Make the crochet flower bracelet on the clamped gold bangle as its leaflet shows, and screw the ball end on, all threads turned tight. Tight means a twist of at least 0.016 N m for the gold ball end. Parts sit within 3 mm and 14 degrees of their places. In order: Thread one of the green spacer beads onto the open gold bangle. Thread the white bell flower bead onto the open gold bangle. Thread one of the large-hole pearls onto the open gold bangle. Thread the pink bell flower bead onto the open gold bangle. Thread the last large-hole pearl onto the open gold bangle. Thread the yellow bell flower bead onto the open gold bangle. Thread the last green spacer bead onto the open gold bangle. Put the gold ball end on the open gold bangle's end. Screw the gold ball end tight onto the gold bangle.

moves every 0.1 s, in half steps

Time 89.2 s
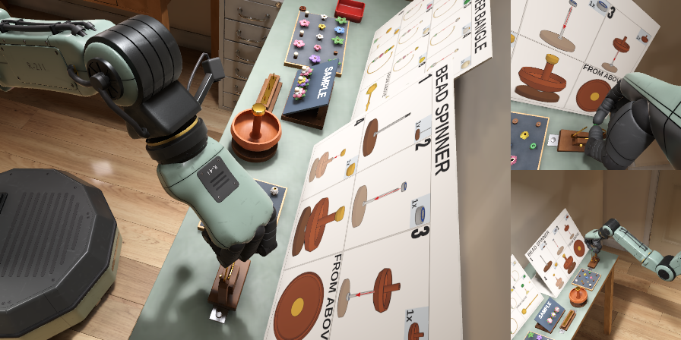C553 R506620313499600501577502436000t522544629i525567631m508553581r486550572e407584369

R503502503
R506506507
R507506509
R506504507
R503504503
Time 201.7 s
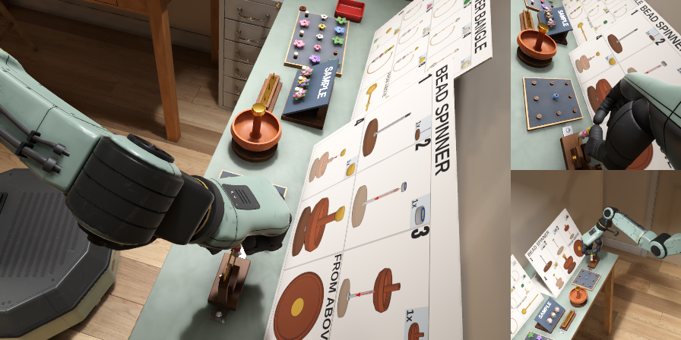C553 R508624315499600500587500549000t523544628i525568631m508552586r487549576e417567349

Rt500504498i500496498m500500496r500500497
Rt500502499i500497499m500500496r500500497
Rm500500496r500501497
Rm500501497
Rr500501498
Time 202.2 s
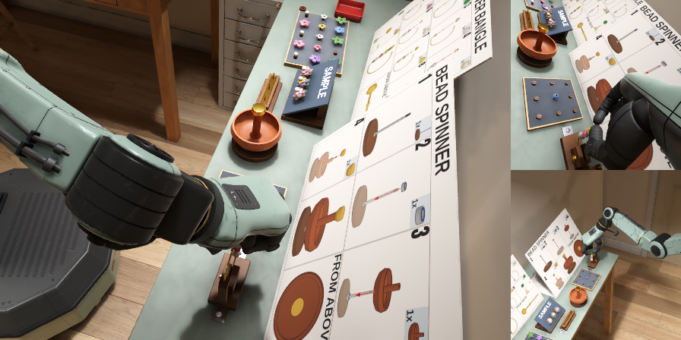C553 R508624315499600500587500549000t522544628i524568631m508553580r487549572e417567349

hold
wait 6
R500500500500506500500
R500500500500514500500
R500500500500520500500
R500500500500520500500
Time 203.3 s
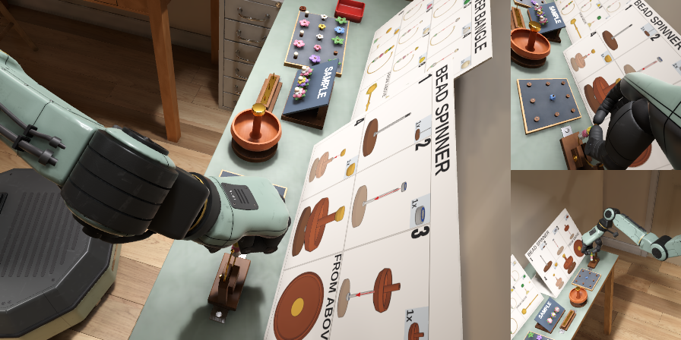C553 R508624315499600500591501541000t522544628i524568631m508554579r487550571e415570351

R500500500499520498500
R500500500499522498500
R500500500500522500500
R500500500500520500500
R500500500500520500500
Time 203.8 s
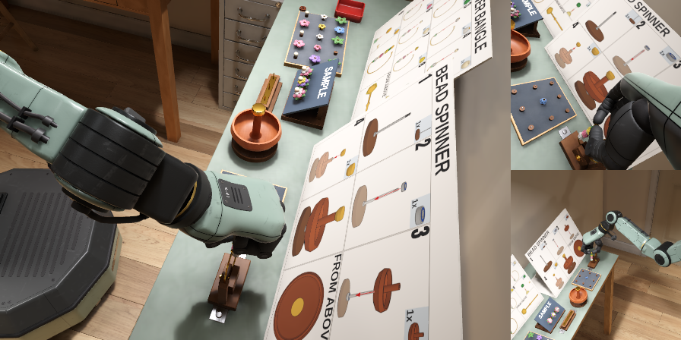C553 R508624315500600501598500522000t522544628i525567631m508554579r487550571e411575355

R500500500500520500500
R500500500500520500500
R500500500500522500500
R501500502498522501500
R501500502498520501500t501503499m500500501
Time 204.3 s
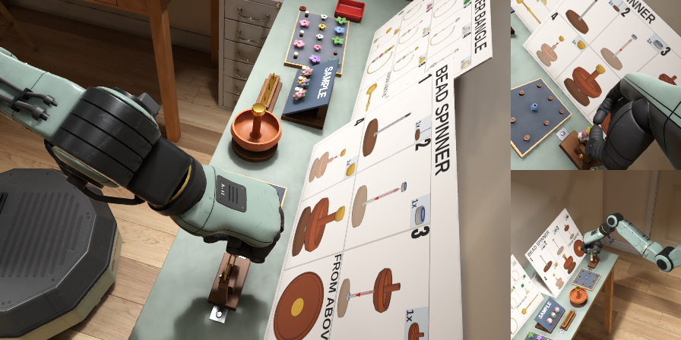C553 R508624315500600500600500501000t522544628i525567631m508554579r487550571e408579359

R501500502500520500500
R500500500500522500500t502504498i501497498m500500499r500501499
R500500500500520500500t502505498i501496498m500500498r500501498
R501500502500520500500t502506498m500500497
R500500500500492500500r500501498
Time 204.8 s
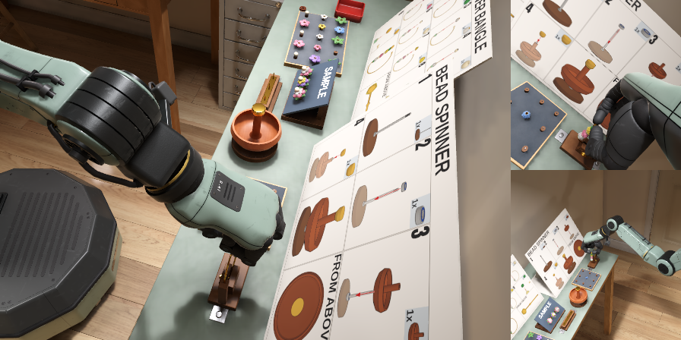C553 R508624315500600501598500481000t521544628i525567631m508553578r487551569e407582363

hold
Ri501495497m500501499
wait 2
Rt500503499i500498499
Rt499500500i499500500m500499500
Rt500499500i500501500
hold
Rt501498500i500502500
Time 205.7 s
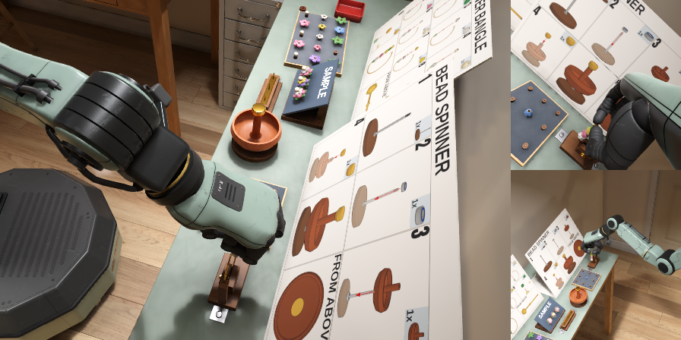C553 R508624315500600501599500489000t522543629i525568631m508554576r487552568e407581362

Ri500502500
Rt501497500i500502500
Rt500498500
Rt500499500i500502500m500499504r500499503
Rt500501500m500500507r500499506
Rm500500507r500499506
Rm500500507r500499507
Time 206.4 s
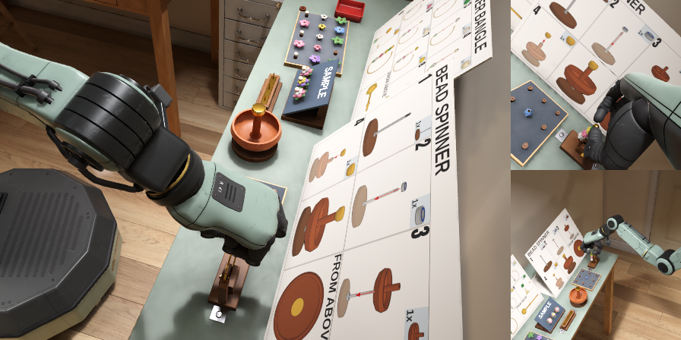C553 R508624315500600501599500489002t523541629i525572631m508553582r487550573e407581362

Ri499500500m500500506r500499505
Rm500499505r500498505
Rt499496500i499503500m500500503
Rt499495500i499505500m500500502
R500498500t500495500
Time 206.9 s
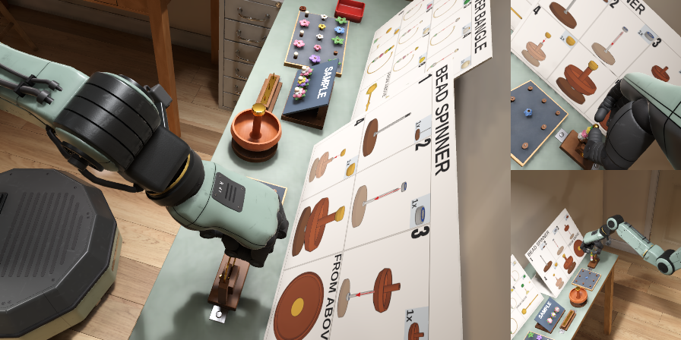C553 R508624315500600501599500489006t522539629i524574631m508552589r487548579e407581362

hold
hold
hold
R501498502
R501496502
R500488500
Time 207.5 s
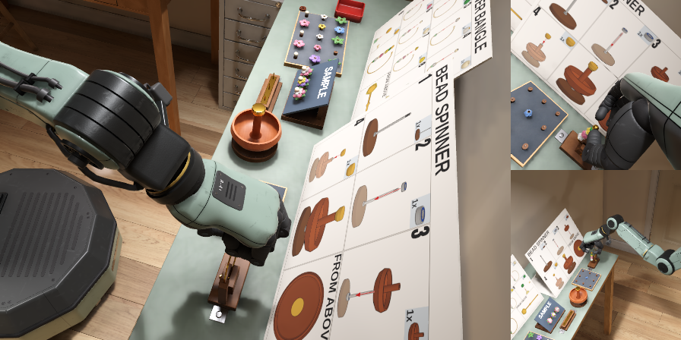C553 R508624315500600501599500489010t523536629i523577631m508553589r487548579e407581362

R500478500
R499470496497500497500
R496466493495502489500
R493468490493502481500
R492474488489500476500
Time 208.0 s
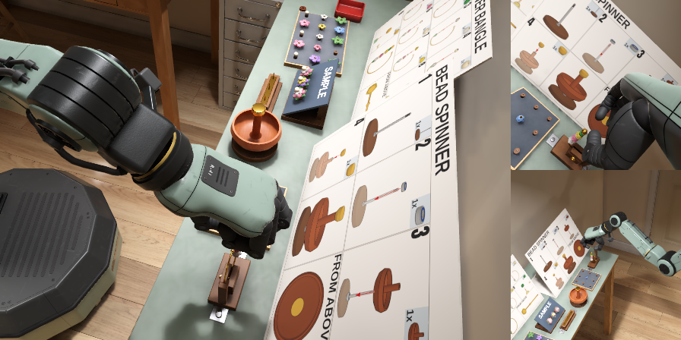C553 R507616314508600497599492488010t523536629i523577631m508553589r487548579e404583363

R494478487486498475500
R494482487488498472500
R494482487488500472500
R492482488486500473500
R492480488486500475500
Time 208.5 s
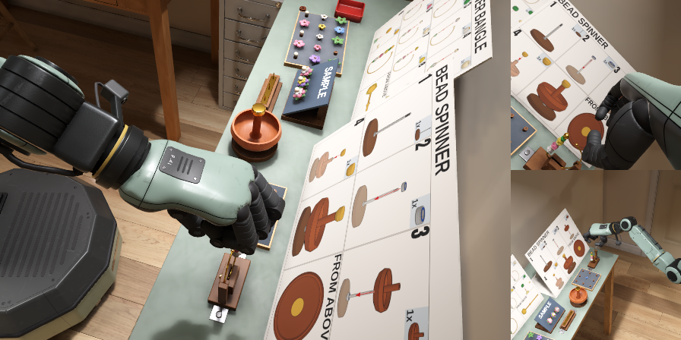C553 R507610309533593485593465492010t523536629i523577631m508553589r487548579e394590367

R494482487490500480500
R497486490494500485500
R498490492495500489500
R499494496
R499496498499502498500
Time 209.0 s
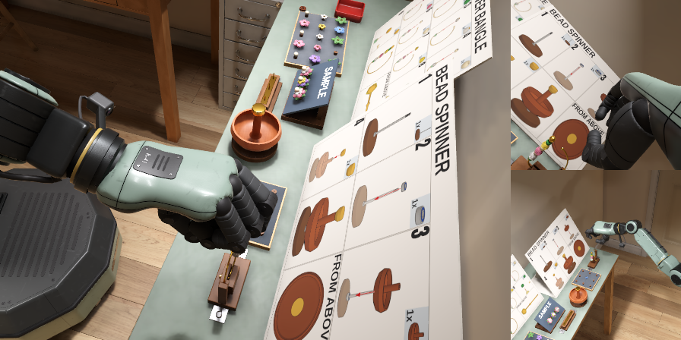C553 R506606307545587480588453494010t523536629i523577631m508553589r487548579e390592369

hold
hold
hold
hold
hold
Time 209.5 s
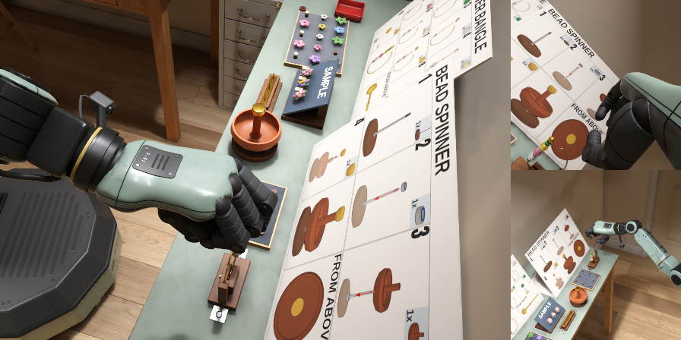C553 R506606307545587479588453494010t523536629i523577631m508553589r487548579e389592369

hold
hold
hold
hold
hold
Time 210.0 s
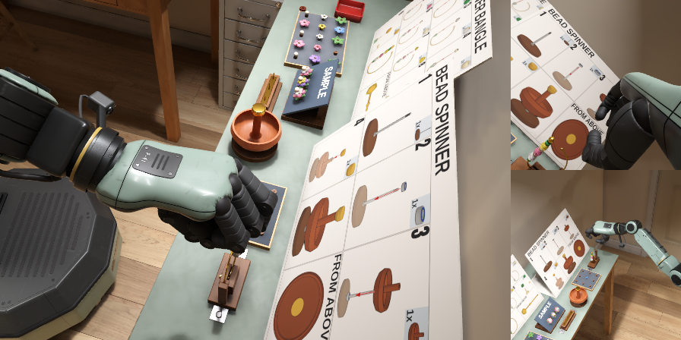C553 R506606307545587479588453494010t523536629i523577631m508553589r487548579e389592369

done
